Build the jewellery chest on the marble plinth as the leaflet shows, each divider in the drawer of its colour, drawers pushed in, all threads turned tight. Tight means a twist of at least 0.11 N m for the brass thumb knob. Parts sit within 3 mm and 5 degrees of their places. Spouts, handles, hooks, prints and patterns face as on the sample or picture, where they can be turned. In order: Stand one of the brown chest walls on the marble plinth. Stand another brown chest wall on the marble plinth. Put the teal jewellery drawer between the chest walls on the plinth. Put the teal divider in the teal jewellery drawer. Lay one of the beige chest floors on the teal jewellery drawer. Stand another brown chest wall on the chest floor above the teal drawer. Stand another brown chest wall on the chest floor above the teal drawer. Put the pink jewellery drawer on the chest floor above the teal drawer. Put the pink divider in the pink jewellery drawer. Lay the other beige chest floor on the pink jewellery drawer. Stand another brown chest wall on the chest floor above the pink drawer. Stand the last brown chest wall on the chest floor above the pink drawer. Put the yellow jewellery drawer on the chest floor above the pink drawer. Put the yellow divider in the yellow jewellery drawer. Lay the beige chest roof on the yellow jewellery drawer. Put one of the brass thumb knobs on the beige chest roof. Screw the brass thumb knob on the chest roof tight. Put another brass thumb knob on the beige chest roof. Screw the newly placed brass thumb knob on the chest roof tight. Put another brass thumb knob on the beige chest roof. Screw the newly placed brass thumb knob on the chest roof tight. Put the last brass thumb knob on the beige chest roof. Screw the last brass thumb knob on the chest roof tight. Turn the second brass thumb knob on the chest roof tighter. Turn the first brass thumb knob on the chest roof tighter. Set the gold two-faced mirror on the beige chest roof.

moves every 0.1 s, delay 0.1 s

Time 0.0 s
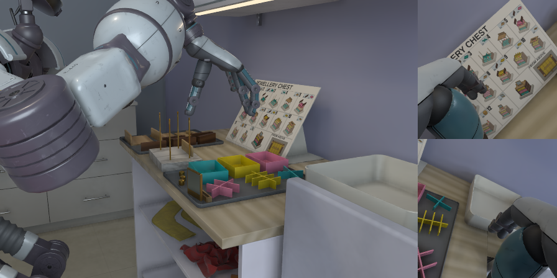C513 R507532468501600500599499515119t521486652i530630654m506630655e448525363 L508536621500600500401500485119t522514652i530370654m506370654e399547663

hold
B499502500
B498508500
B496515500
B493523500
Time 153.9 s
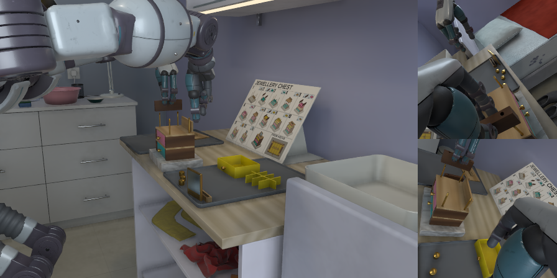C513 R494541509502600505521494598038t521518653i521598654m508555592e428496386 L463543586503600494460507592008t521457653i533429655m508428654e378499697

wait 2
L500501500
L500502500
L500503500
L501504500
L501504500
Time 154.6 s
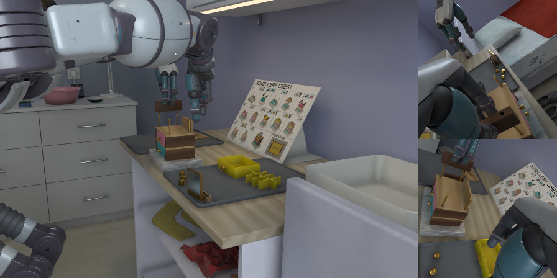C513 R494541509502600505521494598038t521518653i521598654m508555592e428496386 L463544586503600494460507592008t521457653i533429655m508428654e378500697

L500504500
L500503500
L500503500
L500502500e499497500
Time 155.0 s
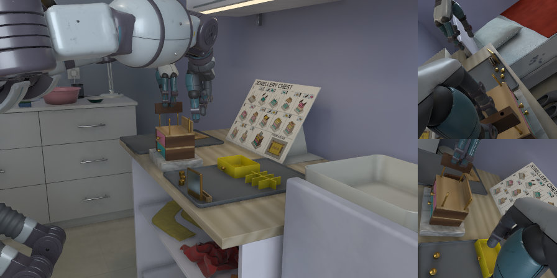C513 R494541509502600505521494598038t521518653i521598654m508555592e428496386 L463546586503600494460507592008t521457653i533429655m508428654e378500697

hold
Lt504477492i497515494m500509496
hold
hold
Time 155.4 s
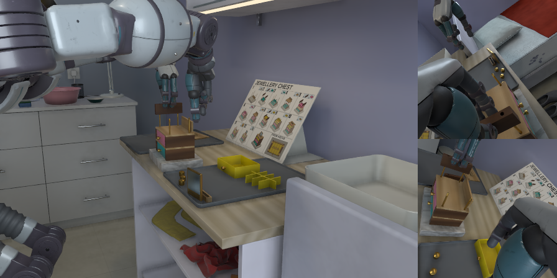C513 R494541509502600505521494598038t521518653i521598654m508555592e428496386 L463546586503600494460507592008t521457653i533430655m509428654e378499697

L500501501
L500503501500500501500
L500507500
L500511500
L499517500
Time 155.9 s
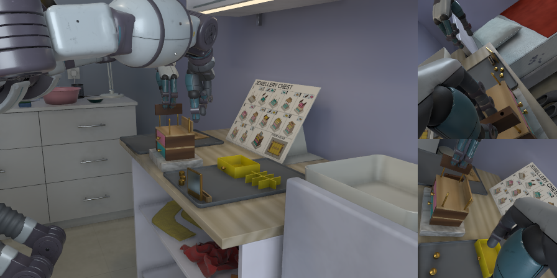C513 R494541509502600505521494598038t521518653i521598654m508555592e428496386 L463547586502600494460507592008t521457653i533430655m509428654e378500697

L500519500
L500519500
L500517501
L499512501
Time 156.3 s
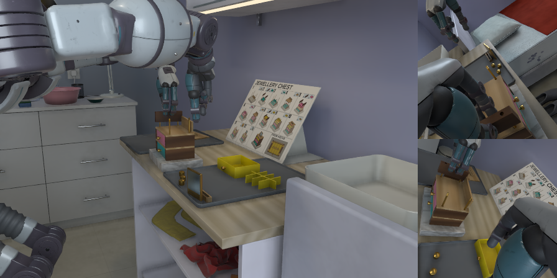C513 R494541509502600505521494598038t521518653i521598654m508555592e428496386 L463555586502600494460506592008t521457653i533430655m509428654e378503698

L499508501
hold
hold
hold
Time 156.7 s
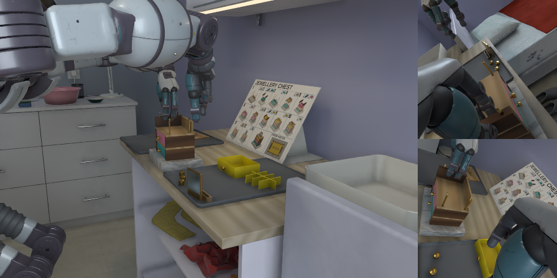C513 R494541509502600505521494598038t521518653i521598654m508555592e428496386 L463558586502600494460506592008t521457653i533429655m509428654e378504698

Lt502489497i499508497m500504498
L500500500t499500500i500501500m500501500
Lt500501500i500499500m500499500
L500499500
L500497501t500500499i500499500m500499500e500495500
L500495501t500501500m500499500
L500491500t500505500i499495500m500495500
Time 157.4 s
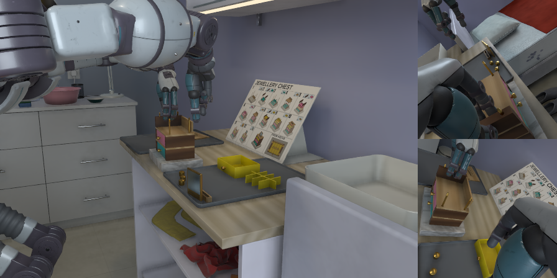C513 R494541509502600505521494598038t521518653i521598654m508555592e428496386 L463557586502600494460506592013t521459653i534427656m509425655e378503698

L500487500t501508500i500489498m500491499
L500484504t501505500i500491499m500493500
L500484509i501496500m500497500
L500485517500499500500
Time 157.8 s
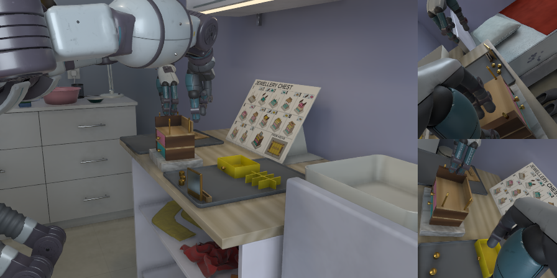C513 R494541509502600505521494598038t521518653i521598654m508555592e428496386 L463552587502600494460506592028t521466653i533417654m509417654e377502698

L500488525500498500500m500501500
L501498536500497500500e476503506
L500512544501497500500e471508508
L501525551501497500500e466513509
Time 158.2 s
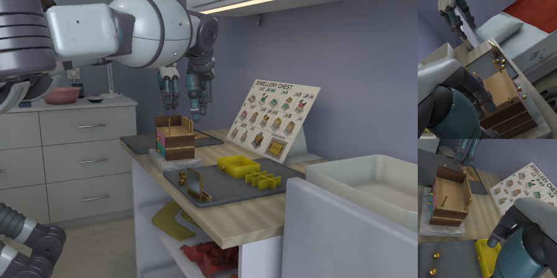C513 R494541509502600505521494598038t521518653i521598654m508555592e428496386 L463549599502600494458506590027t521466653i534418655m509418654e370503700

L501534554500497500500e465516508
L501543549500497500500e470515506
L501548541501497500500
L501546530501497500500
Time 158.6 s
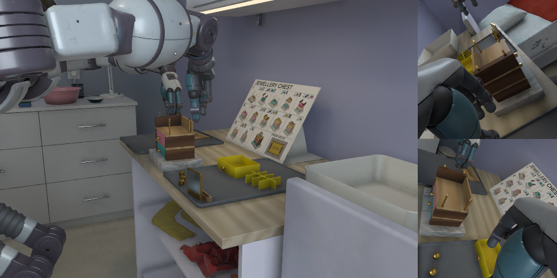C513 R494541509502600505521494598038t521518653i521598654m508555592e428496386 L464567622503600494453506588027t521466653i534418655m509418654e355510703

L501539521
L501529512
L500520504
L500510500
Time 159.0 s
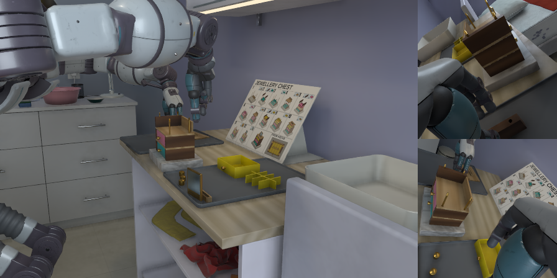C513 R494541509502600505521494598038t521518653i521598654m508555592e428496386 L464579628503600495452506588027t521466653i534418655m509418654e352513704

L500503499
L500500499
hold
hold
L500502500
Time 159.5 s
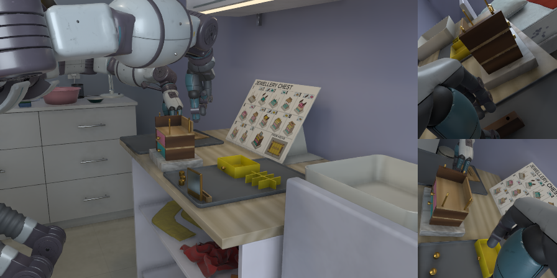C513 R494541509502600505521494598038t521518653i521598654m508555592e428496386 L464581627503600495452506588027t521466653i534418655m509418654e353513704

L500505500
L500506500
L500506500
L500506500
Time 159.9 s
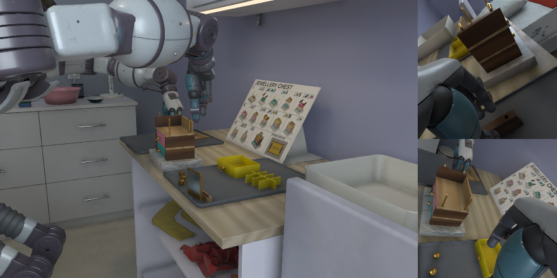C513 R494541509502600505521494598038t521518653i521598654m508555592e428496386 L464583627503600495452506588027t521466653i534418655m509418654e353514704

L499507500
L499506500
L500506500
L500506500
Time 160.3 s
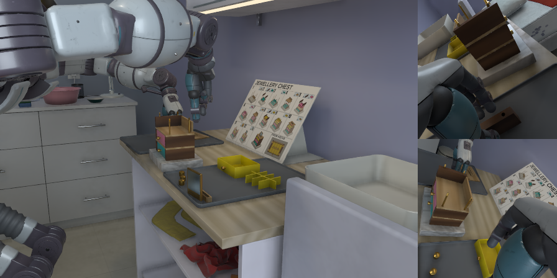C513 R494541509502600505521494598038t521518653i521598654m508555592e428496386 L463585627503600495452506588027t521466653i534418655m509418654e353514704

L500505500
L500503500
hold
hold
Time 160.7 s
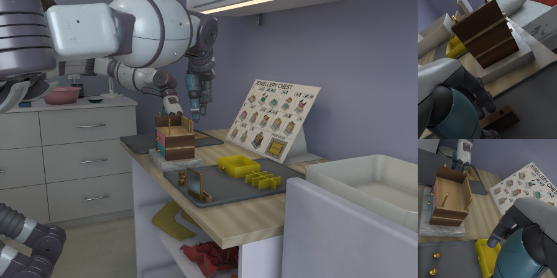C513 R494541509502600505521494598038t521518653i521598654m508555592e428496386 L464587627503600495452506588027t521466653i534418655m509418654e353515704

hold
Lt500498500i500504500m500502500
Lt500496500i500506500m500504500
Lt500496500i500506500m500505500
Lt500496500i500506500m500505500
Lt500496500i500506500m500505500
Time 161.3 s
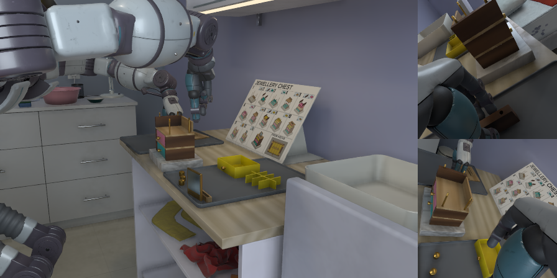C513 R494541509502600505521494598038t521518653i521598654m508555592e428496386 L464587627503600495452506588018t521462653i534424655m509423654e353515704

Lt500496500i500506499m500505500
Lt500496500i500507499m500505500
Lt500501500i499501500m500505500
Lt501493498i499503499m500502499
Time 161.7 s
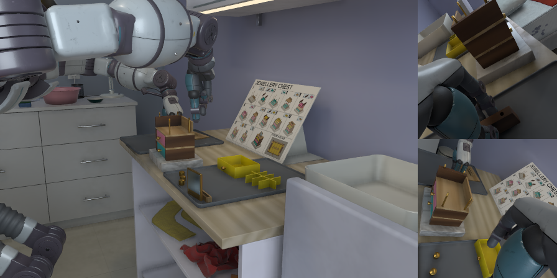C513 R494541509502600505521494598038t521518653i521598654m508555592e428496386 L464587627503600495452506588011t521460654i534429655m509428655e353515704

Lt502483495i498507497m499505497
Lt502475491i498511495m499508495
Lm499509495
Li498512496m499510495
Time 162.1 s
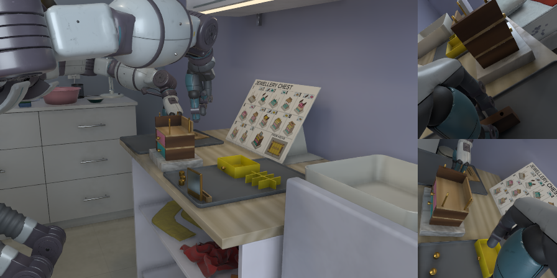C513 R494541509502600505521494598038t521518653i521598654m508555592e428496386 L464587627503600495452506588009t521458653i534430654m509428654e353515704

Lt503478493
hold
hold
L500493500
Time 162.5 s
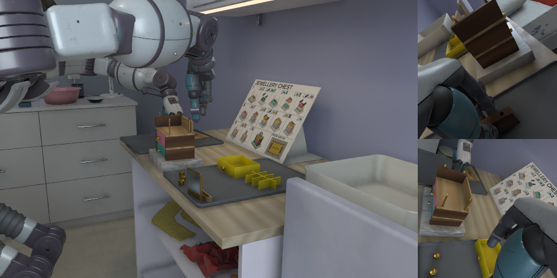C513 R494541509502600505521494598038t521518653i521598654m508555592e428496386 L464587627503600495452506588008t521458653i534430655m509428654e353515704

L500486499
L501477495e501493500
L502471489e504489500
L503463481500501500500
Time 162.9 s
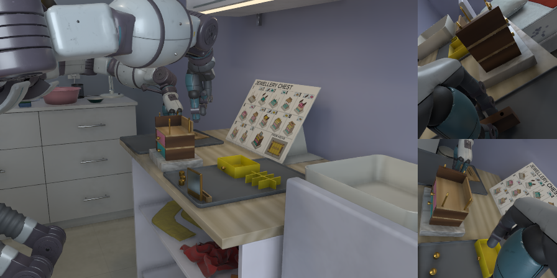C513 R494541509502600505521494598038t521518653i521598654m508555592e428496386 L464582627503600495452506588008t521458653i534430655m509428654e353513704

L504459475
L505454469500501500500
L506451462500502500500
L507451456500502500500e533481493
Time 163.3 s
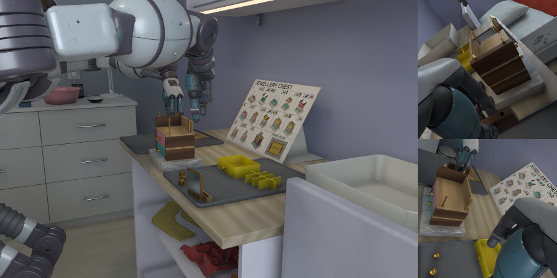C513 R494541509502600505521494598038t521518653i521598654m508555592e428496386 L465565617503600495453506588008t521458653i534430655m509428654e358509703

L507454452500502501500e537479490
L508459451e540478487
L508465450500502500500e538479487
L508472450499502500500e538480485
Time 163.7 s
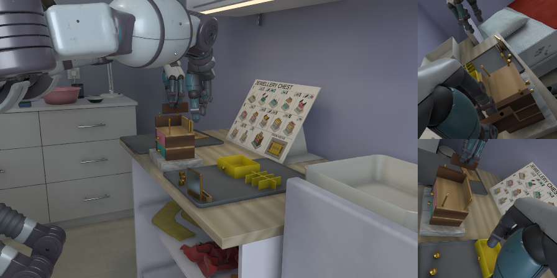C513 R494541509502600505521495598038t521518653i521598654m508555592e428496386 L468546598502600495455505589008t521458653i534430655m509428654e373501699

L507481451499502500500e539483482
L508489451499502500500e539483480
L508495451
L508500454499502500500
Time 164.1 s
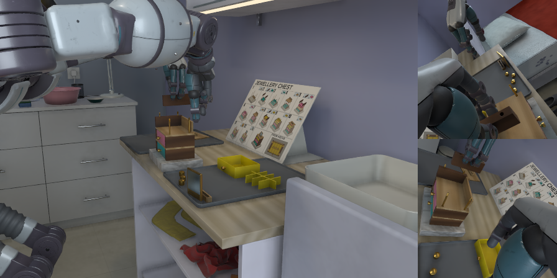C513 R494541509502600505521495598038t521518653i521598654m508555592e428496386 L471538578502600495458505590008t521458653i534430655m509428654e390493692

L506504459
L505507466e526493482
L504507472500501500500
L504508479
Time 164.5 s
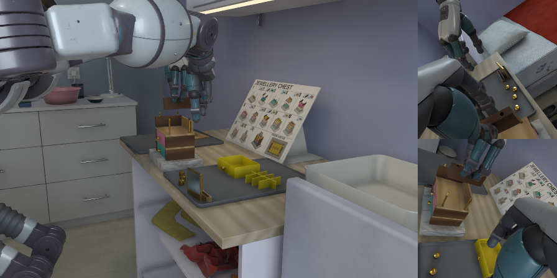C513 R494541509502600505521495598038t521518653i521598654m508555592e428496386 L474539560501600494459506591008t521458653i534430655m509428654e403489683

L503508485
L502509493
L500508498
L500505500
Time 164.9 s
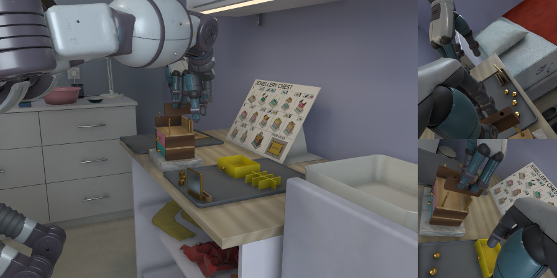C513 R494541509502600505521494598038t521518653i521598654m508555592e428496386 L475542553501600495460505592008t521458653i534430655m509428654e409489679

hold
L500500500
hold
hold
hold
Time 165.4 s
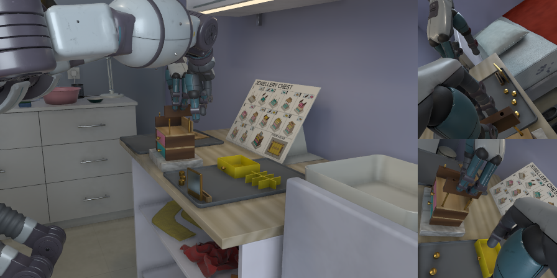C513 R494541509502600505521494598038t521518653i521598654m508555592e428496386 L475543553501600494460506592008t521458653i534430655m509428654e409490679

L500501500
L500503500500501500500
L500504500
L500504499
L500504499
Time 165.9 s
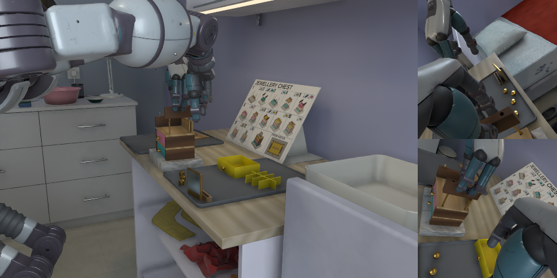C513 R494541509502600505521494598038t521518653i521598654m508555592e428496386 L475544553501600494461506592008t521458653i534430655m509428654e409491679

L500504499
L500504500
L500503500
L500502500i497513495
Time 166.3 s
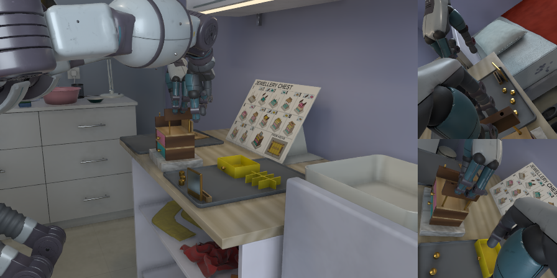C513 R494541509502600505521494598038t521518653i521598654m508555592e428496386 L475546553501600494461505592008t521458653i534430655m509428654e410491679

hold
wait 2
L500501500
L500503500
L500507500e501499498
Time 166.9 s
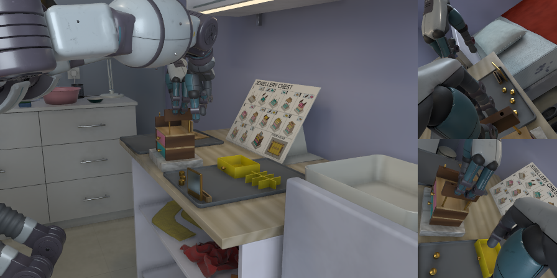C513 R494541509502600505521494598038t521518653i521598654m508555592e428496386 L475547553501600494461506592008t521458653i534430655m509428654e410492679

Re499499499 L500512499501500501500
L500518500
L500522500
L500522501
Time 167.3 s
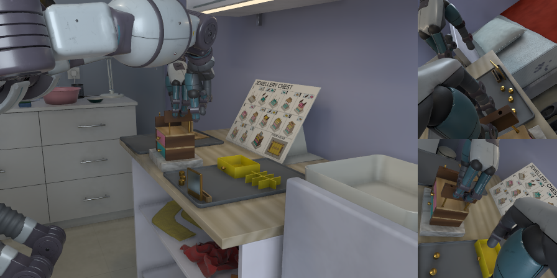C513 R494541509502600505521494598038t521518653i521598654m508555592e428496386 L475550553500600495461504592008t521458653i534430655m509429654e410491679

L500516500
L500511500
L500507499
L500504500
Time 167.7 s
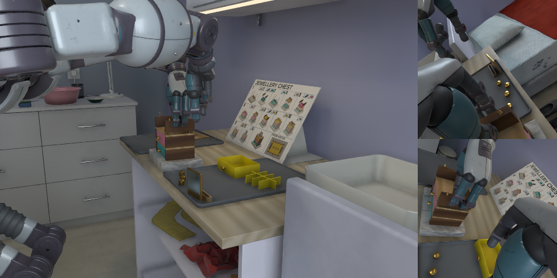C513 R494541509502600505521494598038t521518653i521598654m508555592e428496386 L475557553500600495461504592008t521458653i534430655m509429654e411495679

hold
hold
hold
L500500499
L500501500
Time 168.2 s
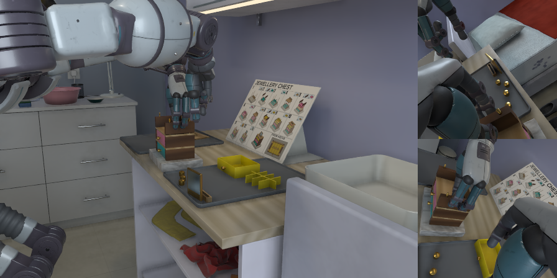C513 R494541509502600505521494598038t521518653i521598654m508555592e428496386 L475559553500600495461504592008t521458653i534430655m509429654e411495679

L500502500
L500502500499501499500
L500502499
Lt503477492m499509497
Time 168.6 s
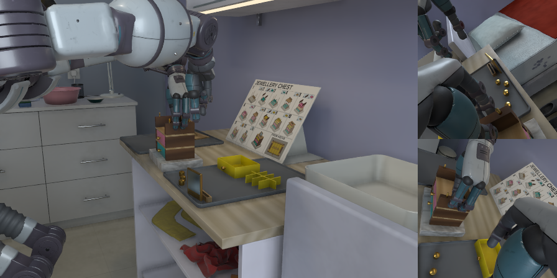C513 R494541509502600505521494598038t521518653i521598654m508555592e428496386 L475559553500600495462505592008t521458653i534430655m509429654e411496679

L500501499
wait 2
Rt500499500i500502500m500500501
Rt500493501i502510502m499501514
Rt500481501i505519502m498512538
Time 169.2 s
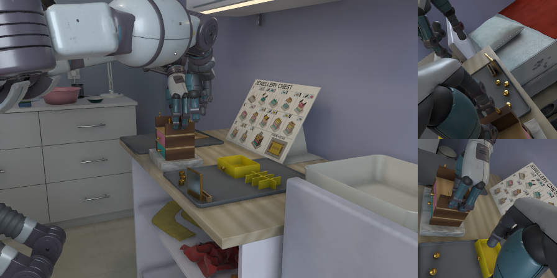C513 R494541509502600505521494598041t521516654i522602655m508554597e428496386 L475559553501600495462505592008t521458653i534430655m508429654e411496679

Rt501477500i509524500m499547555
Rt500478498i508519498m501571543
Rt500486497i507512497m502551520
Rm502528501
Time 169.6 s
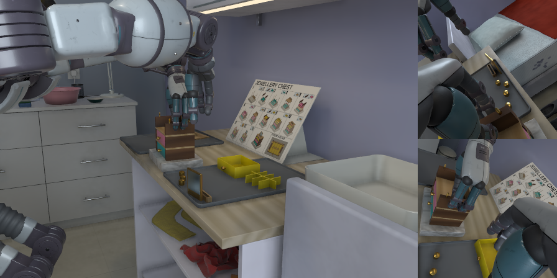C513 R494541509502600505521494598108t521491653i531626655m507612655e428496386 L475559553501600495462505592008t521458653i534430655m508429654e411496679

Rt500497499i502503499m501512499
hold
hold
Rt500508502i500499500m500496501 Lt502482494i498509496m500506497
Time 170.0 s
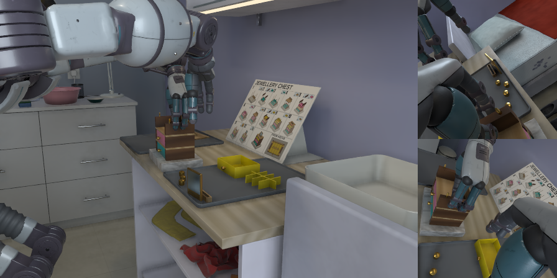C513 R494541509502600505521494598119t521486652i533627655m509630654e428496386 L475559553501600495462505592008t521458653i534430655m508429654e411496679

Rt500511501i500496500m500492500 L500500500t501494498i499503499m500502499
Rt500513501i500493500m500490500 Lt500501500i500499500m500499500
Rt500511500i501494499m500490500 L500499500
R501502502500502500500t500511500m500490500 L500497500i500499500m500499500
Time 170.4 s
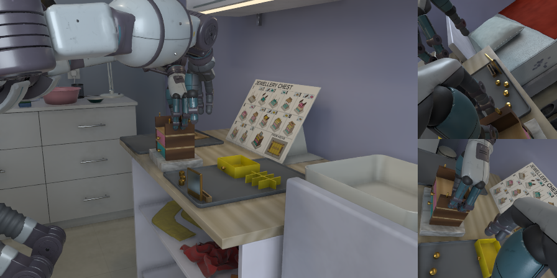C513 R494541509502600505521494598100t522499653i533619656m509620654e428496386 L475559553501600495462505592011t521460653i534429655m509428654e411496679

R503504505500504500500t500511500i500495499m500489500 L500495500t500500499i500499500m500499500
R505507508500506500500t500511500i500493499m500489500 L500489500t500502500i500497500m500497500
R506510512500509500500t500511500i500491499m500489500 L500483500t500506500i500493500m500494500
R508515516501513500500t500510500i500490500m500490500 L499478504i500493500e495489501
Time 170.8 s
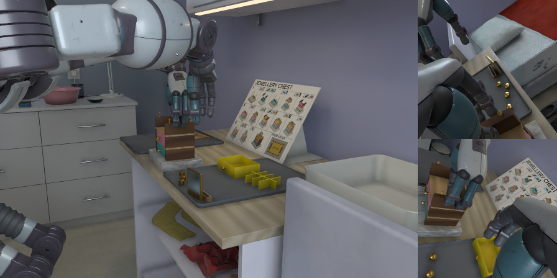C513 R496543511502600505527494596075t521513653i534610655m509606654e429496387 L475556553501600494462506592016t521462653i534426655m509425654e411496679

R511521520500516499500t500509500i500490500m500490500e511494510 L498476509t501502500m500496500e490488505
R514528524500521499500t500508500i500489500m500489500e516491516 L496474519t501499500
R517532529500524499500t500508500i500489500m500489500e522491522 L494475529
R517539531500525500500t500508500i500489500m500489500e527498526 L492483541501500501500t500499500
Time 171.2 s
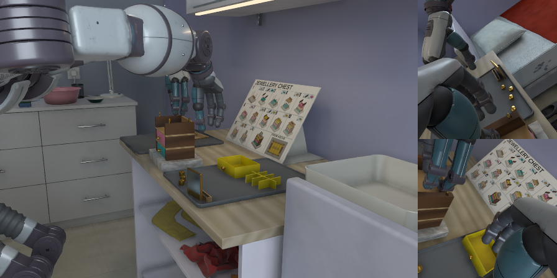C513 R501552520503600505551494586050t521524653i534597654m509593654e434493392 L474546558501600494462506592024t521465653i534420655m509420654e407492681

R518540532500525499500t500509500i500490500m500489500e531503531 L490491549t500499500
R517540530500525499500t500509500i500490500m500493500e532508534 L489497556
R515537527500523498500t500508500i500490500m500495500e530513532 L487500561501500500500
R513532523500520498500t500503500i500495500m500496500e525515529 L487500564
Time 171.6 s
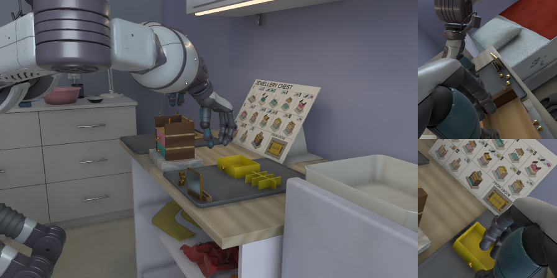C513 R507569532504600504577495564027t521535653i534583655m509581655e446494404 L470542579501600495462505592023t522464653i534420655m509420654e391494691

R512525520500516498500t500503500i500496500e522514527 L487499563
R509521515500513499500t500503499m500498499e518512524 L487500563502500501500
R507517511500510499500t500501500i500499500m501500500e513509518 L487501563
R504510506i500499500 L488500564
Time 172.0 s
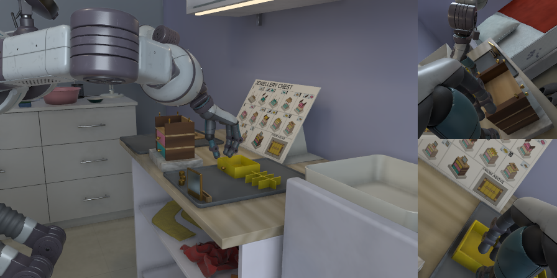C513 R512579540505600503589494546018t522539653i534578655m509577654e455499415 L464542605501600497462504592023t522464653i534420655m509420654e370500700

L488500564
L487500564502500501500
R500499500500500500500 L487500563e467507503
R500500500t500501500 L489500559e470505503
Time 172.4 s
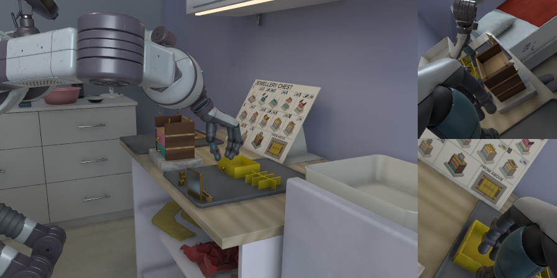C513 R512580541506600503590493543019t522538653i534577655m510577654e457501418 L458542634501600498462502592023t522464653i534420655m509420654e349507704

L490500554e475505502
L492501545502500501500e482504501
L494500536
L496500524
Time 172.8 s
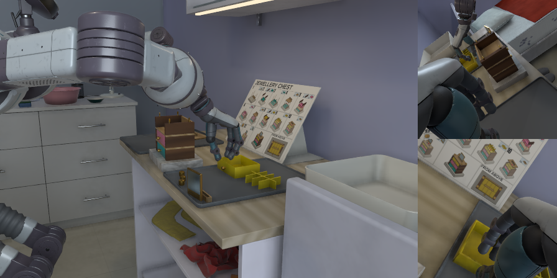C513 R512580541506600503590493543018t522539653i534577655m510577654e457500418 L454542653501600499462501592023t522464653i534420655m509420654e341508704

L498501515
L500500506501500500500
L500500502
hold
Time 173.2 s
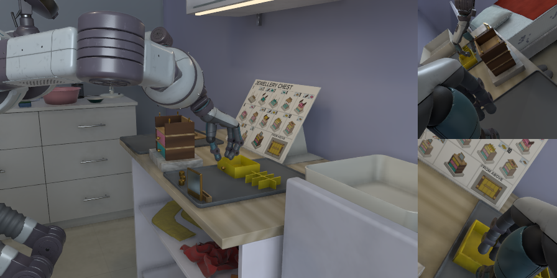C513 R512580541506600503590493543018t522539653i534577655m510577654e457501418 L454542657501600499462501592023t522464653i534420655m509420654e340509704

hold
R500501500
R500504500
R500506500
R501506499
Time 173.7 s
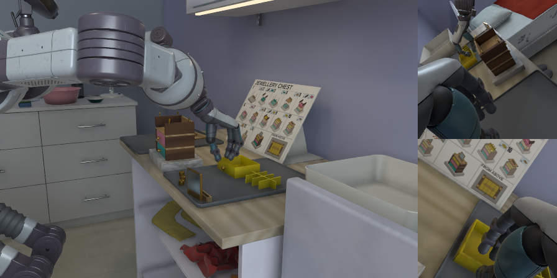C513 R512581541506600503590493543018t522539653i534577655m510577654e457501418 L453542657501600500462500592023t522464653i534420655m509420654e340509704

R501506499
R500506499
R500506500
R500506500
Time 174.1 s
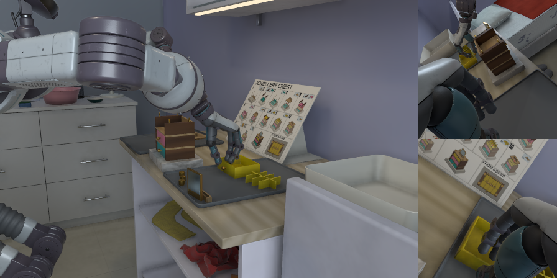C513 R513584541506600503590493543018t522539653i534577655m510577654e457503418 L454542657501600500462500592023t522464653i534420655m509420654e340509704

R500505500
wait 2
Rm499499500
Rt500504500i500496500m499496500
Rt500505500i500495500m500495500
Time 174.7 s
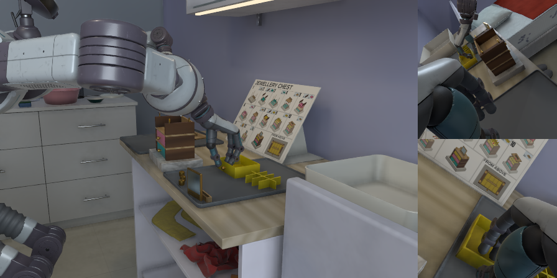C513 R513585541506600503590493543018t522539653i534577655m509577655e458504418 L454542657501600500462500592023t522464653i534420655m509420654e340509704

Rt500505500i500495500m500495500
Rt500505500i500495500m500495500
Rt500505500i500495500m500495500
Rt500505500i500494500m500495500
